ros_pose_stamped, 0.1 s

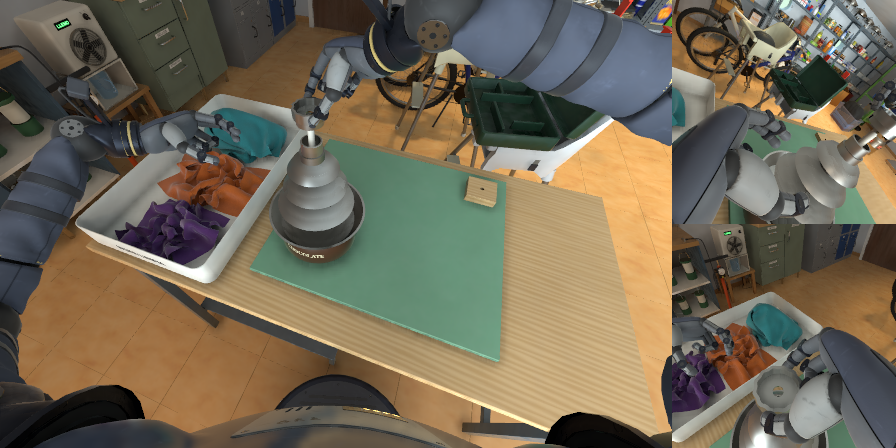R 527 63 375, -15 55 -82, 97 26 0, 33, tips 16 14 124, 14 79 125, 6 45 63, -10 43 55, -22 42 51. L 539 239 281, -24 -92 -32, -97 26 -1, 60, tips 15 -9 124, 24 -84 126, 6 -84 125, -10 -40 66, -22 -39 59. Base. Camera 123 4 627, 58 3 -82, 5 -100 0
right_pose: {position: {x: 0.5268, y: 0.0625, z: 0.3753}, orientation: {x: -0.580, y: -0.757, z: -0.183, w: 0.238}}
right_gripper: {position: 0.0332}
right_thumb: {thumb_x: 0.0157, thumb_y: 0.0139, thumb_z: 0.1242}
right_index: {index_x: 0.0142, index_y: 0.0791, index_z: 0.1253}
right_middle: {middle_x: 0.0064, middle_y: 0.0451, middle_z: 0.0625}
right_ring: {ring_x: -0.0100, ring_y: 0.0432, ring_z: 0.0555}
right_little: {little_x: -0.0219, little_y: 0.0418, little_z: 0.0509}
left_pose: {position: {x: 0.5388, y: 0.2392, z: 0.2814}, orientation: {x: 0.493, y: -0.646, z: 0.356, w: 0.462}}
left_gripper: {position: 0.0604}
left_thumb: {thumb_x: 0.0150, thumb_y: -0.0087, thumb_z: 0.1245}
left_index: {index_x: 0.0239, index_y: -0.0841, index_z: 0.1256}
left_middle: {middle_x: 0.0064, middle_y: -0.0840, middle_z: 0.1255}
left_ring: {ring_x: -0.0098, ring_y: -0.0403, ring_z: 0.0657}
left_little: {little_x: -0.0217, little_y: -0.0387, little_z: 0.0593}
base: {forward: 0.0000, left: 0.0000, turn_left: 0.000}

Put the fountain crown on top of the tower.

right_pose: {position: {x: 0.5270, y: 0.0627, z: 0.3725}, orientation: {x: -0.580, y: -0.757, z: -0.183, w: 0.238}}
right_gripper: {position: 0.0182}
right_thumb: {thumb_x: 0.0161, thumb_y: 0.0292, thumb_z: 0.1222}
right_index: {index_x: 0.0158, index_y: 0.0641, index_z: 0.1235}
right_middle: {middle_x: 0.0064, middle_y: 0.0443, middle_z: 0.0630}
right_ring: {ring_x: -0.0102, ring_y: 0.0435, ring_z: 0.0553}
right_little: {little_x: -0.0215, little_y: 0.0417, little_z: 0.0509}
left_pose: {position: {x: 0.5389, y: 0.2393, z: 0.2814}, orientation: {x: 0.493, y: -0.646, z: 0.356, w: 0.462}}
left_thumb: {thumb_x: 0.0149, thumb_y: -0.0088, thumb_z: 0.1245}
left_index: {index_x: 0.0239, index_y: -0.0838, index_z: 0.1256}
left_middle: {middle_x: 0.0064, middle_y: -0.0836, middle_z: 0.1255}
left_ring: {ring_x: -0.0098, ring_y: -0.0404, ring_z: 0.0655}
left_little: {little_x: -0.0215, little_y: -0.0387, little_z: 0.0593}
